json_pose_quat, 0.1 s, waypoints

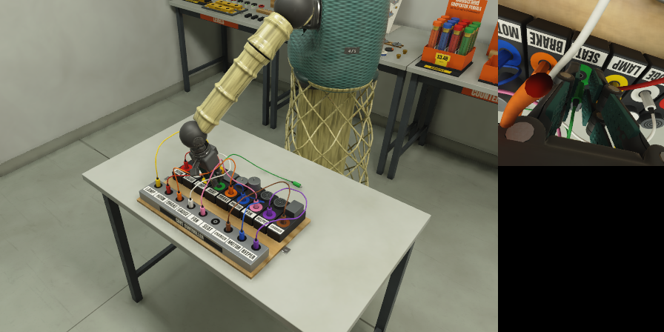R 639 -554 101, -23 22 -95, -68 -74 -1, 14. Base. Camera 1810 -466 1034, -80 2 -60, 4 100 -1
{"arm": {"position": [0.639, -0.554, 0.101], "rotation": [0.064, -0.920, 0.358, 0.148], "gripper": 0.014}, "base": [0.000, 0.000, 0.000]}

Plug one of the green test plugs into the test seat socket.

{"arm": {"position": [0.640, -0.555, 0.090], "rotation": [0.062, -0.920, 0.358, 0.146], "gripper": 0.000}}
